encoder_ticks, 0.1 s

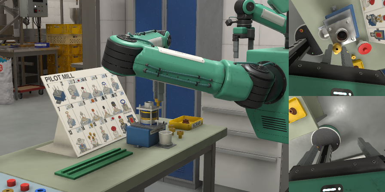R joints 123 60 -86 118 122 -110 65, 417 -284 304, -1 -1 -100, 0 -100 1, 110. L joints 114 55 -97 122 108 -93 135, 460 233 173, 0 -1 -100, 93 -37 0, 24. Torso joints 577. Camera -549 1366 440, 68 -71 -17, -72 -69 0
3451,2730,1070,3392,3434,793,2782,110,3343,2675,946,3440,3281,987,3585,24,577

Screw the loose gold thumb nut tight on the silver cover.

3451,2730,1069,3392,3433,794,2782,110,3318,2676,972,3439,3273,973,3257,0,578
